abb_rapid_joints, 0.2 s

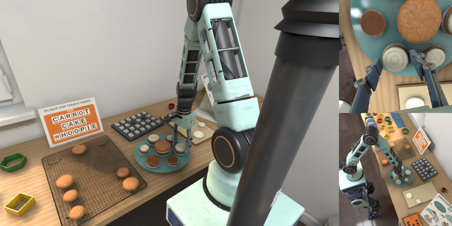R joints 13 31 -9 127 12 22 49, 388 -132 51, 1 0 -100, 99 17 1, 63. Torso joints 425. Base. Camera -157 360 647, 69 -53 -50, -59 -80 3
MoveAbsJ [12.6,31.1,-8.7,126.8,12.2,22.2,48.8], vmax, fine, tool0;
g_MoveTo 63.5;
Set_torso [425.1];
Set_base [0.0,0.0,0.0];

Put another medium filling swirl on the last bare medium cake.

MoveAbsJ [12.2,30.0,-9.2,126.9,11.9,23.2,49.0], vmax, fine, tool0;
Set_base [0.0,-0.1,0.0];
